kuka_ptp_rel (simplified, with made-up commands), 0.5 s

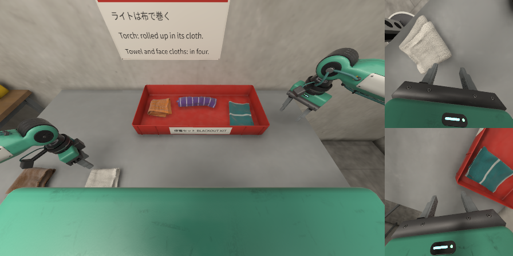R joints 106 76 -105 115 -86 89 -86, 485 -414 220, -1 0 -100, 82 57 -1, 60. L joints 90 98 -110 129 83 -76 -13, 325 456 89, -8 -8 -99, 70 71 -11, 56. Torso joints 646. Base. Head 0 55. Camera 125 0 626, 57 0 -82, 0 -100 0

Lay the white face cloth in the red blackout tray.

R: PTP_REL {A1 0.04, A2 0.00, A3 0.02, A4 0.00, A5 0.03, A6 0.05, A7 0.00}
L: PTP_REL {A1 -0.48, A2 1.34, A3 -2.35, A4 0.13, A5 -1.40, A6 2.00, A7 -1.12}
